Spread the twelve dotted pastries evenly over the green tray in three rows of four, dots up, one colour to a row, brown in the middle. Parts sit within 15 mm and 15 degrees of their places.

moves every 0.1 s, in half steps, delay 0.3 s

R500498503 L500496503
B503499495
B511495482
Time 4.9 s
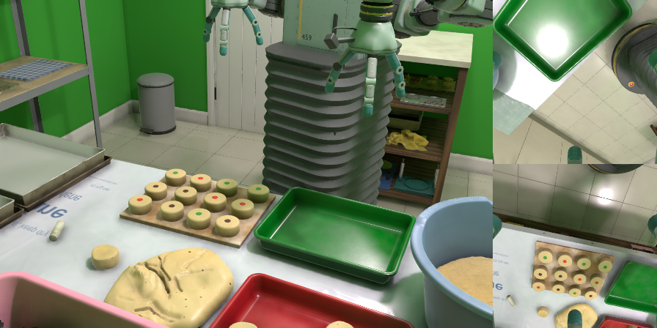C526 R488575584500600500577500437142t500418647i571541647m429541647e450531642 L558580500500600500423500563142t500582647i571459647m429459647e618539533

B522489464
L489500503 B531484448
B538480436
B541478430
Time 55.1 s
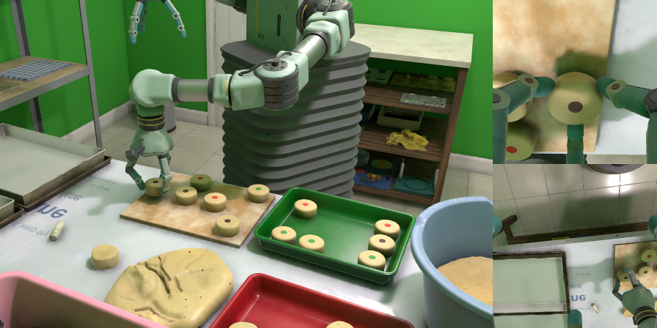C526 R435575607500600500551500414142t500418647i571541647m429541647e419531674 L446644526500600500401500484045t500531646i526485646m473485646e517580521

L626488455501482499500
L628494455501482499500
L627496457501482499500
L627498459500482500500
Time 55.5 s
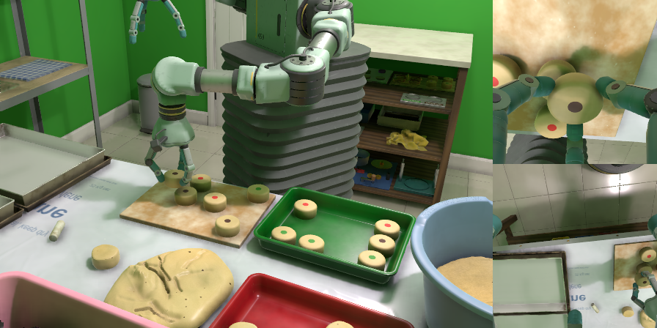C526 R435575607500600500551500414142t500418647i571541647m429541647e419531674 L463638520499600500403499474045t500531646i526485646m474485646e534577514

L627498457500482500500
L627498457500482500500
L627496457501484499500
L628496458500484497500
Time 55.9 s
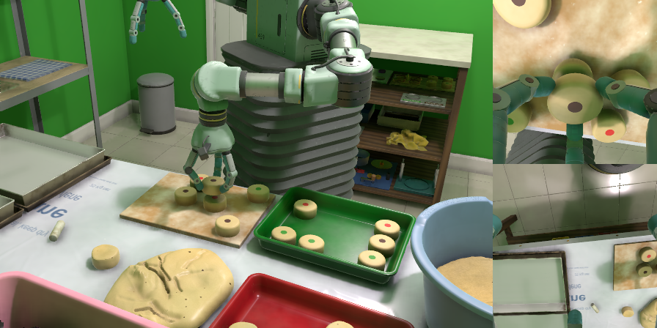C526 R435575607500600500551500414142t500418647i571541647m429541647e419531674 L483638512499600500406499465044t500531646i526485646m474485646e551576511

L627496457500482497500m504503499
L623498458499482499500
L609506464500482500500
L586512472500484500500
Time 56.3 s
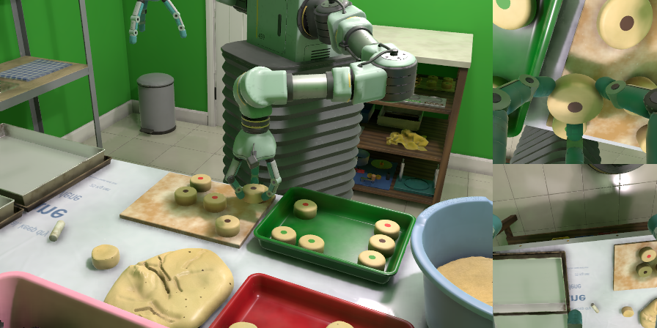C526 R435575607500600500551500414142t500418647i571541647m429541647e419531674 L509638503500600500411500454044t500531646i526486646m474485646e578572513

L552510484
L523504494
hold
hold
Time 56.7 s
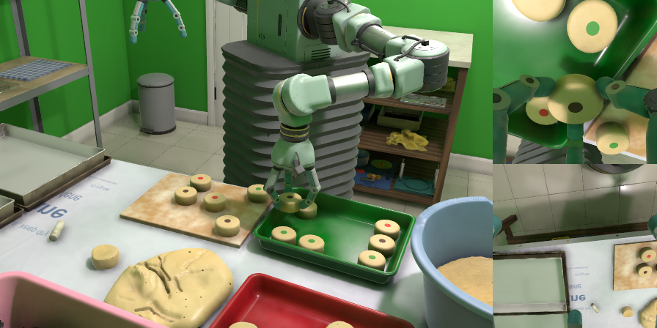C526 R435575607500600500551500414142t500418647i571541647m429541647e419531674 L524640497500600500416500446044t500531646i526486646m474485646e590569516

hold
L501520504
L501544504
L501558504
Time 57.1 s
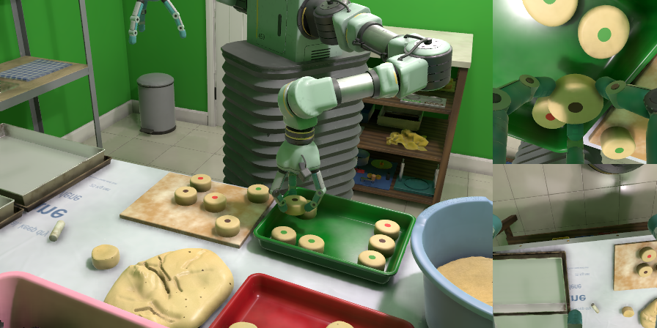C526 R435575607500600500551500414142t500418647i571541647m429541647e419531674 L526641497500600500417500445044t500531646i526486646m474486646e592568517

L500550503
L499532501i496504498m505503498
L500518503
L501506501
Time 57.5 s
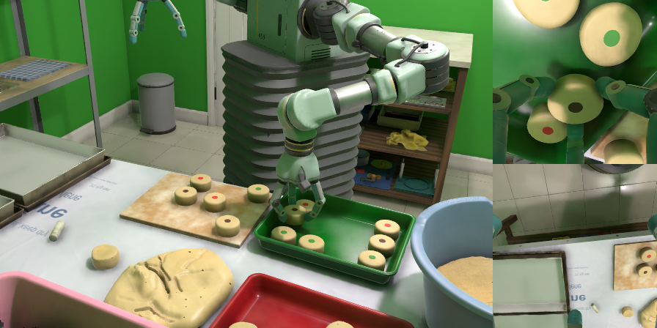C526 R435575607500600500551500414142t500418647i571541647m429541647e419531674 L526650497500600500417501445044t500531646i526486646m474486646e591570516

Lt500497499i496503499m503502499
L501496501t500499500i499501500m501501500
L501492501t500501500i500499500m499499500
L501472501t500502500i502499500m498499500
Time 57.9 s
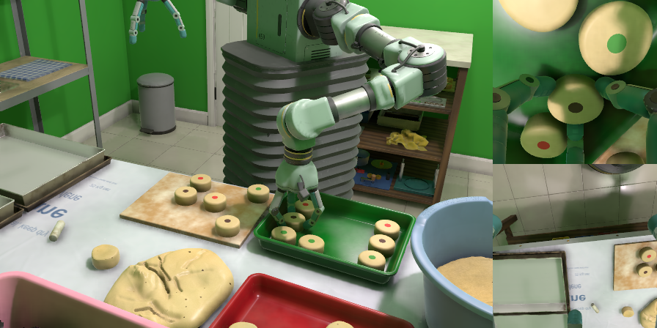C526 R435575607500600500551500414142t500418647i571541647m429541647e419531674 L526652497500600500416500445044t500531646i526486646m474486646e590571516

L497450506t500503500i502499500m498499500
L478432520499502501500t500502500
L455432537i502499500m498499500
L428448556500504500500i501498500m498498500
